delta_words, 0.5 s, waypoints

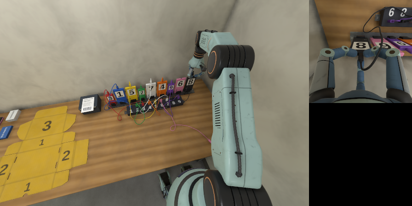R 268 565 631, 2 100 -7, -96 4 27, 17, tips 0 -17 132, 14 8 132, -14 9 132. Base. Camera 1509, 0 82 58, 100 0 0

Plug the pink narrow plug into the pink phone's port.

R left 1 up 60 near 9 open 5t500498501i502502500m498500500 B500500500
